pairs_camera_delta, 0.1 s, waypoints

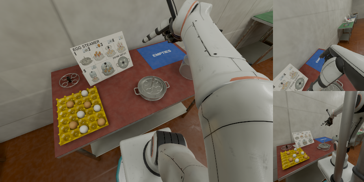R 104 -290 585, -53 -3 85, 72 -55 43, 97, tips 21 -16 175, 22 143 178, 9 62 106, -14 57 94, -30 54 87. Base. Camera 721, 0 -60 -80

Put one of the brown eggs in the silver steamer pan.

position x=-1 y=+1 z=+2 rotation rx=-0.5 ry=+0.3 rz=-1.8 grip=+1 thumb thumb_x=+0 thumb_y=+0 thumb_z=+0 index index_x=+0 index_y=+5 index_z=-2 middle middle_x=+0 middle_y=+0 middle_z=+0 ring ring_x=-1 ring_y=+0 ring_z=+2 little little_x=+1 little_y=+1 little_z=-2
